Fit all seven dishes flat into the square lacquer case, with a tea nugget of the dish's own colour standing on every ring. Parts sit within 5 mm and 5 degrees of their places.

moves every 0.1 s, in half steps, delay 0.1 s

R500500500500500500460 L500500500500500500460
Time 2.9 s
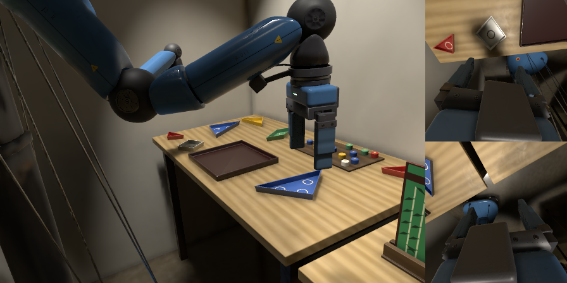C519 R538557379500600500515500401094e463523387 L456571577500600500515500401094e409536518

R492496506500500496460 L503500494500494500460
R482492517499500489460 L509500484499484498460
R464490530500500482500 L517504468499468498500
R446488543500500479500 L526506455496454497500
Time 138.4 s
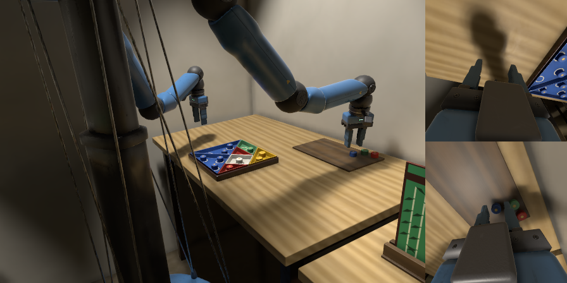C519 R626611520498599516600501509035e556546475 L476598605500600500552500415060e433560540

R530498497502494499500
R513498500
hold
hold
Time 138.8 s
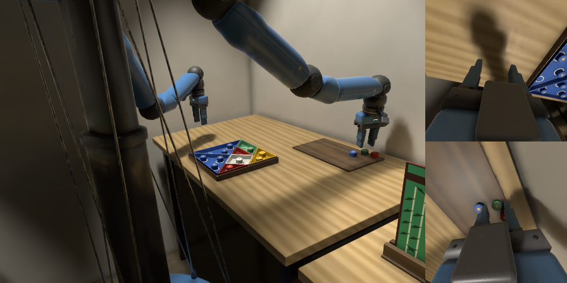C519 R634611520497598517599501515035e564538477 L476598604500600500552500415060e433560540

hold
R500512500
R500524500
R498526501
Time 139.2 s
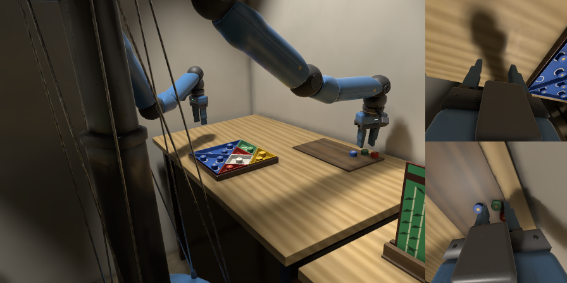C519 R634612520497598517599500515035e565537477 L476598604500600500552500415060e433560540

R498522501499500498500
R500516500
R500508500500500500488
R500502500
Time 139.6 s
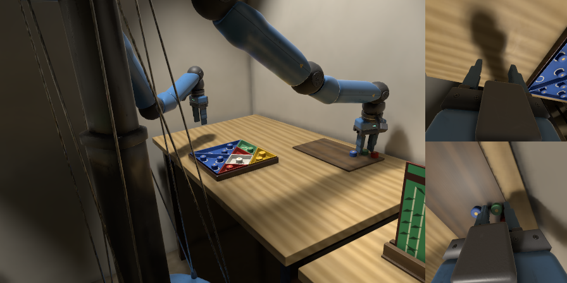C519 R634617520498599517599500515035e566536478 L476598605500600500552500415060e433560540

hold
hold
hold
hold
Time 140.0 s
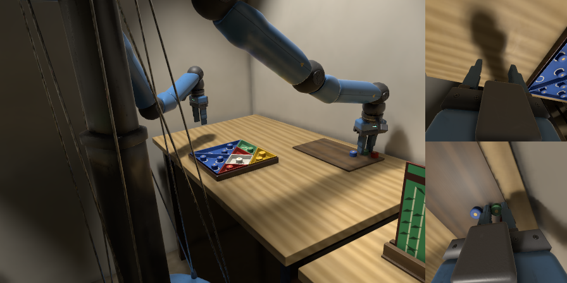C519 R634618520497598517599500515025e566535478 L476598604500600500552500415060e433560540

R500496500
R500480500
R497464499
R490460503500506500500
R475466509500512500500
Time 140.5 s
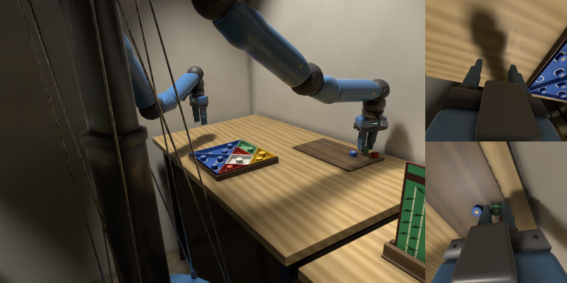C519 R634614520497598517599500515025e565537477 L476598605500600500552500415060e433560540

R445478520500524500500
R418490532500536500500
R398494538500546500500
R388494541500552500500
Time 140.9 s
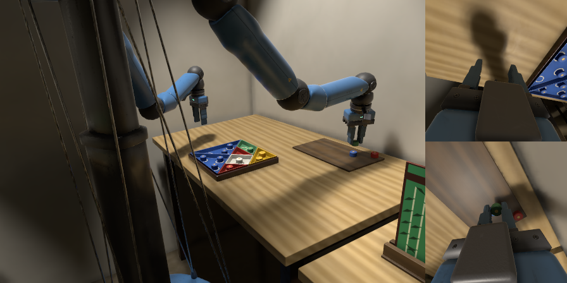C519 R623608524501598517600500497025e552549476 L476598604500600500552500415060e433560540

R385494543501552502500
R385496543501552502500
R385498543501554502500
R385498543501554502500
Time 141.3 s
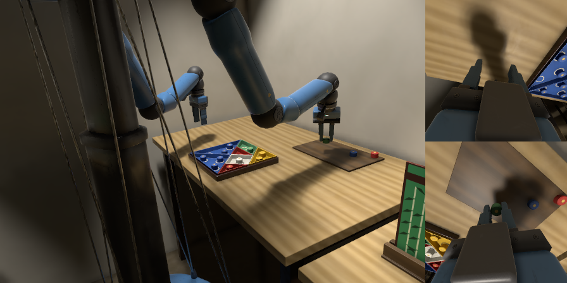C519 R598607533508598516591499459025e533559473 L475598605500600500552500415060e433560540

R385500543500552500500
R384502541500552500500
R386502540501554502500
R386502540501554502500
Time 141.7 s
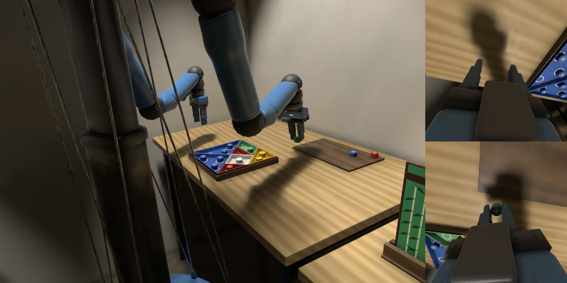C519 R573607543514598511568499426025e519564472 L476598605500600500552500415060e433560540

R384504541501554502500
R384506541501554502500
R386506540501552502500
R389506539501550502500
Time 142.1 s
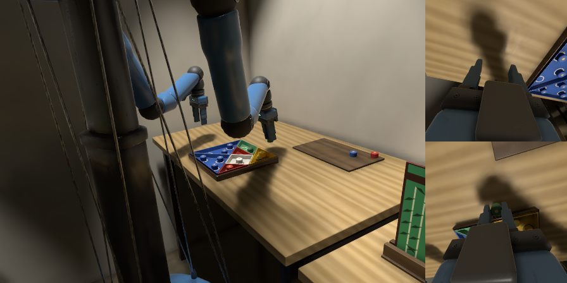C519 R547608552517598505533500405025e511564474 L476598604500600500552500415060e433560540

R403506536501544502500
R424504527501536502500
R450502517501524502500
R473502510501514502500
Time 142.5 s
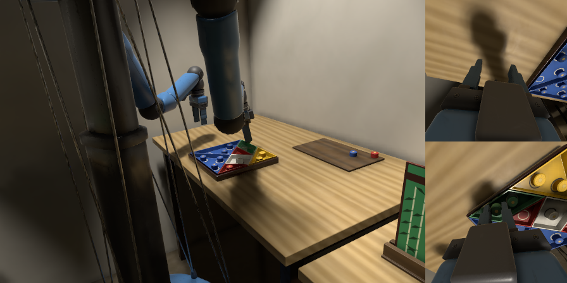C519 R526609559518598500500500400025e506562480 L475598605500600500552500415060e433560540

R490500503
hold
hold
hold
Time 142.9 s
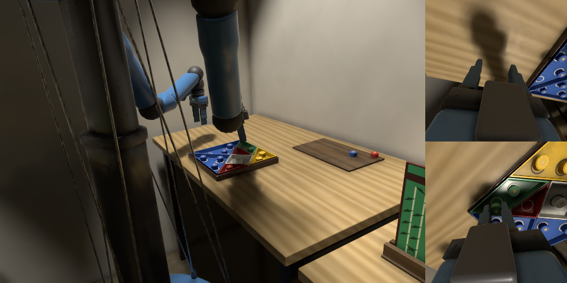C519 R523609560517598499494500400025e505562482 L476598604500600500552500415060e433560540

R500514500
R503526501
R502528499
R500524500
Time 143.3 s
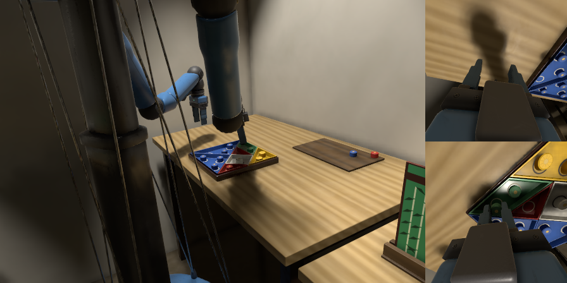C519 R523612560517599499494500400025e505562482 L476598605500600500552500415060e433560540

R500518500
R500510500500500500504
hold
R500498500
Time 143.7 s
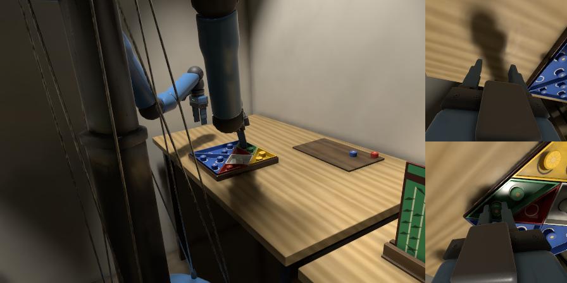C519 R523617560517599499494500400025e505562481 L476598605500600500552500415060e433560540

R500480500
R502464499
R511468494500502500500
R524482490500504500506
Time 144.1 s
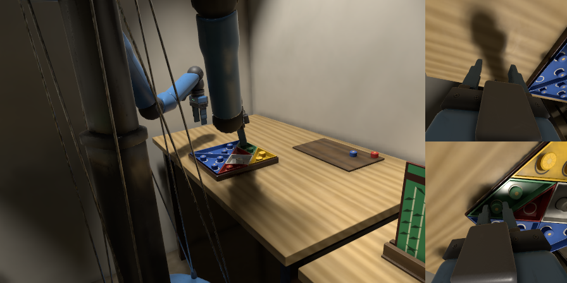C519 R523613560517599499494500400029e506562481 L476598605500600500552500415060e433560540

R551490477500508500500
R578492468500510500500
R596494458499512498500
R604494454499514498500
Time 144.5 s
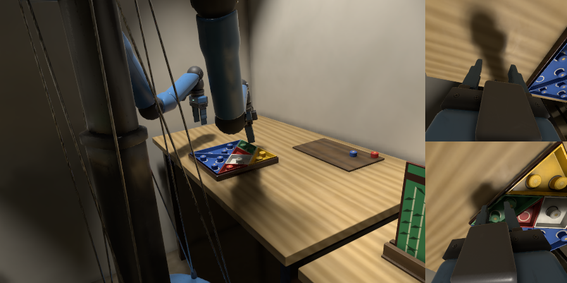C519 R534610556517599498489500401035e509563479 L475598605500600500552500415060e433560540

R609494453500516500500
R609494453500516500500
R609496453499516498500
R609496453499516498500
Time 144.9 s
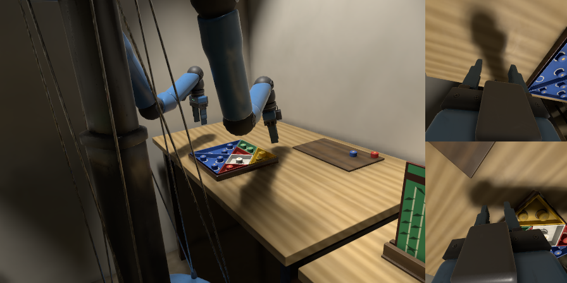C519 R557609546516599496477500403035e515563476 L476598604500600500552500415060e433560540

R607498454499514498500
R607500454499514498500
R610498455500516500500
R609500453500516500500
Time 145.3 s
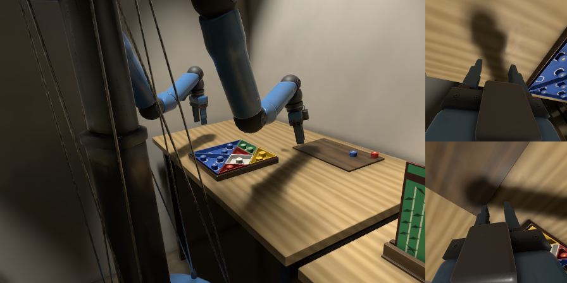C519 R581608535516599494466500406035e524562476 L476598605500600500552500415060e433560540

R607502454499516498500
R607502454499516498500
R609502453499514498500
R609504453502514499500
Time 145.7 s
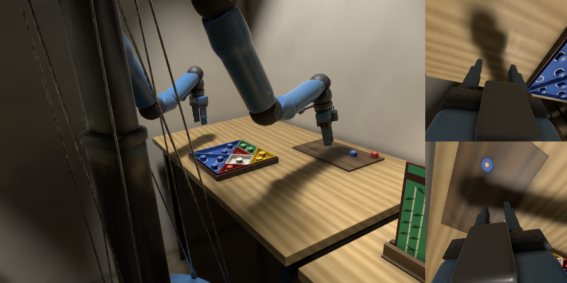C519 R605609525515599492455499411035e536557478 L476598605500600500552500415060e433560540

R607506454502516499500
R605506455499514498500
R591504463499512498500
R571502471500510500500
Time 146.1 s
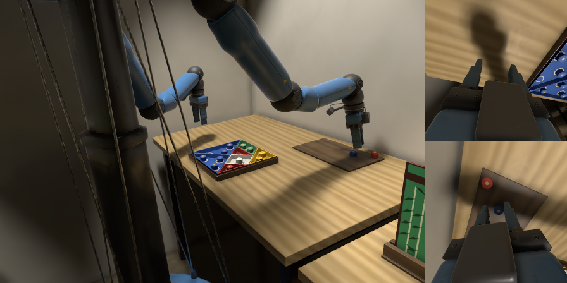C519 R629610515514599490445499416035e553547479 L476598604500600500552500415060e433560540

R545500483502506499500
R523500492501504497500
R507500496
R502498499
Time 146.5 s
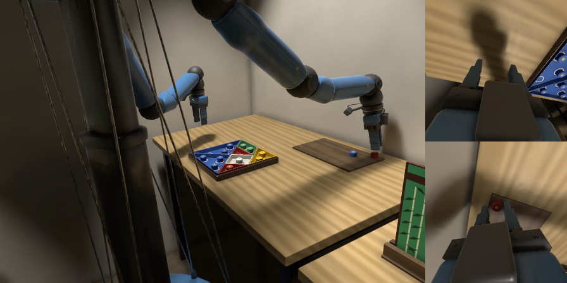C519 R640611510514599490440500420035e563538480 L476598604500600500552500415060e433560540

hold
hold
hold
R501512502
R501522502
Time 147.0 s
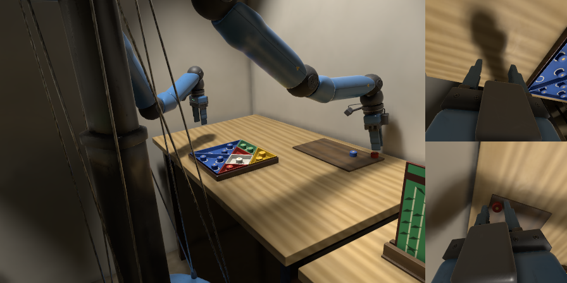C519 R641611510514598490440500420035e563538480 L476598604500600500552500415060e433560540

R498524501
R497522499
R500516500
R502508499500500500488
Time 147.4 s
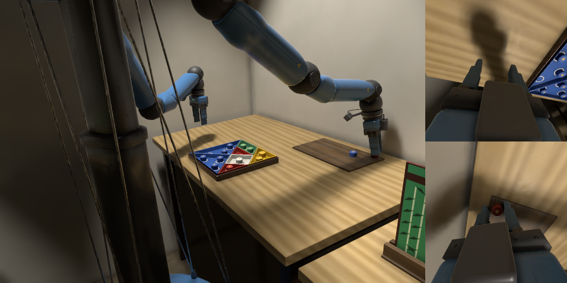C519 R641616510514598489440500420035e564536481 L476598605500600500552500415060e433560540

hold
hold
hold
hold
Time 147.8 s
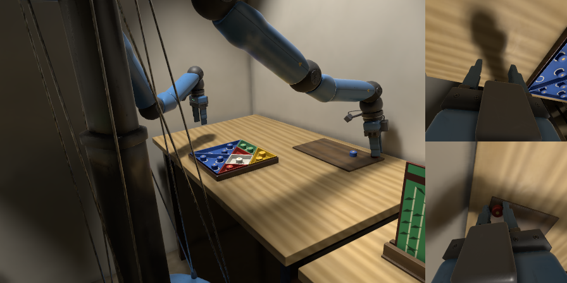C519 R641617510514598490440500420025e565535481 L476598605500600500552500415060e433560540

hold
R498496501
R498480501
R497464499
R488460502500496500500
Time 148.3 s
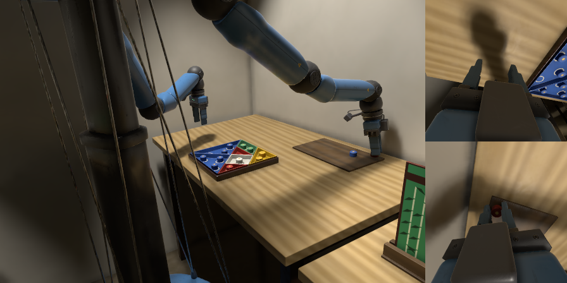C519 R641615510514598490440500420025e564536481 L476598605500600500552500415060e433560540

R472466506500492500500
R442478515500484500500
R410490523500478500500
R386494529498472501500
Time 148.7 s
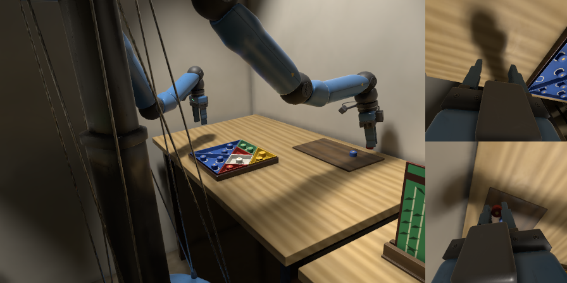C519 R634608512515598491446500416025e556545478 L476598604500600500552500415060e433560540

R375494530498468501500
R372494532501468502500
R372496532501468502500
R372498532500466500500
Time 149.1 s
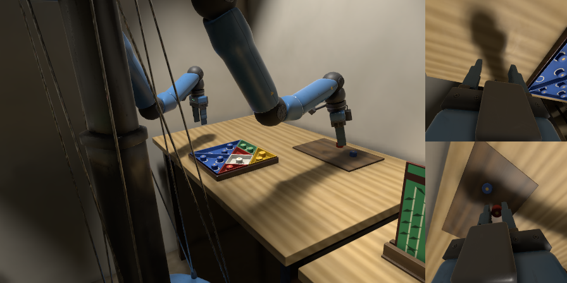C519 R608607518517598494466500406025e535559474 L476598605500600500552500415060e433560540

R372500532498466501500
R372500532499468503500
R371502535501468502500
R371504535500466500500
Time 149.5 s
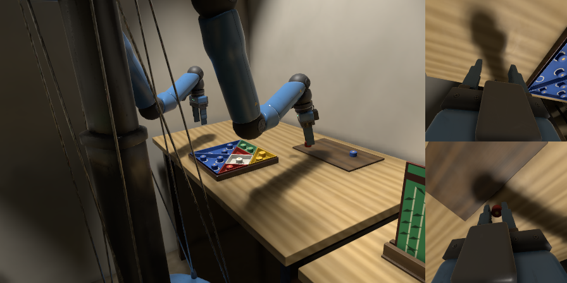C519 R580606525518598498490500400025e519565467 L476598604500600500552500415060e433560540

R370504533500466500500
R370504533499466503500
R370506533499468503500
R371508535501468502500
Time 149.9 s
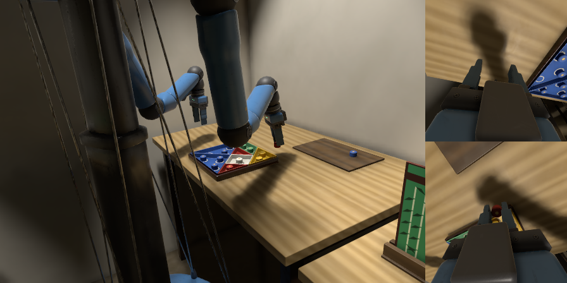C519 R552606532518598502516500401025e508567461 L476598604500600500552500415060e433560540

R375510533501468502500
R391508529501472502500
R413506524501478502500
R442506515501484502500
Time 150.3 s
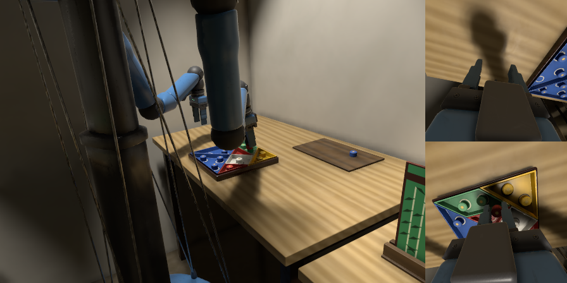C519 R526608539517598506538500407025e504568458 L476598605500600500552500415060e433560540

R468504508
R486502503499496503500
R496500502
R501500502500500500500
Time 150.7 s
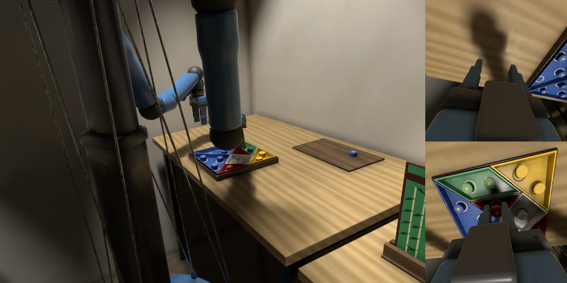C519 R517609541515599508545500411025e503568459 L476598605500600500552500415060e433560540

hold
R500500500
R500508500
R500518500
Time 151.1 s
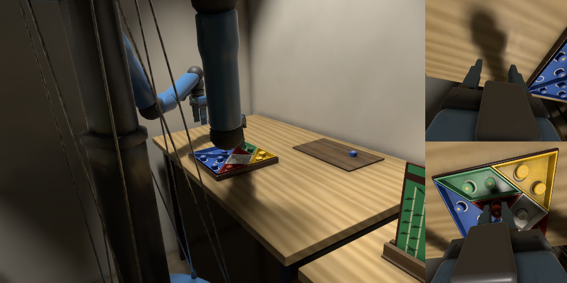C519 R517609541515599508545500411025e503568459 L476598605500600500552500415060e433560540

R502522499
R502524499
R500520500
R499516498
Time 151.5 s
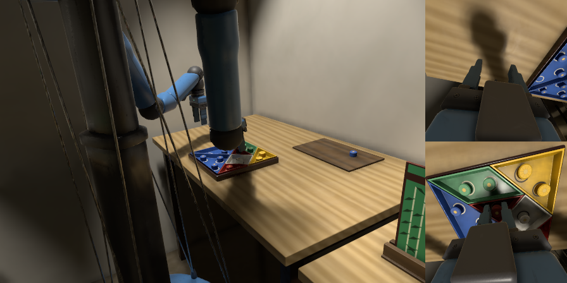C519 R518613541515599508545500411025e503568458 L476598605500600500552500415060e433560540

R499510498
R500506500500500500504
hold
R500496500
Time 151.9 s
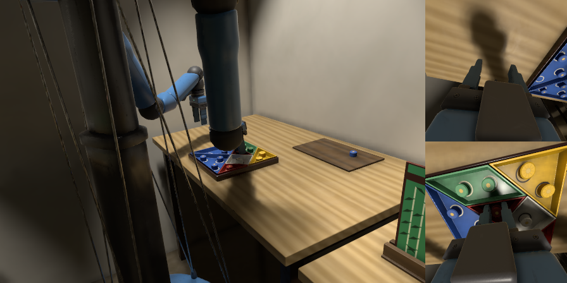C519 R518616541515599508545500411025e503568458 L476598604500600500552500415060e433560540

R500480500
R502466499500498500500
R510470497500496500500
R526484493498494501506
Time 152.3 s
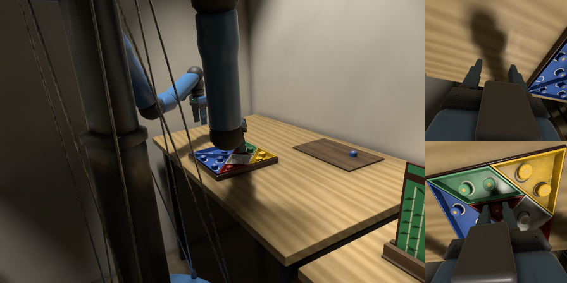C519 R518612541515599508545500411029e503568458 L476598605500600500552500415060e433560540

R557492488499484503500
R587492481497476504500
R607494475497472504500
R617494472497468504500
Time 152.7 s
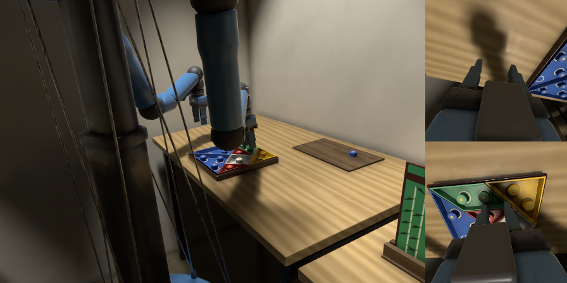C519 R529610539512599508555500416035e505568458 L475598605500600500552500415060e433560540

R621494472495468503500
R621494472495468503500
R621498472495466503500
R623500471496466502500
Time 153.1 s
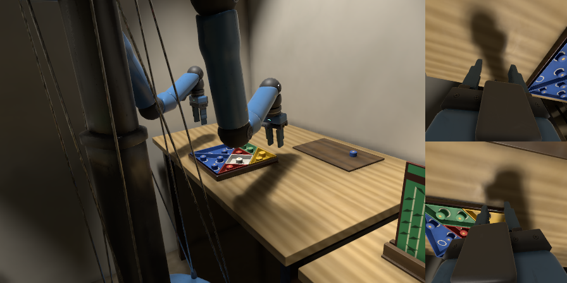C519 R556608532507599508573500432035e511567461 L476598604500600500552500415060e433560540

R623500471496466502500
R623502471494468501500
R624504473494468501500
R624504473494466501500
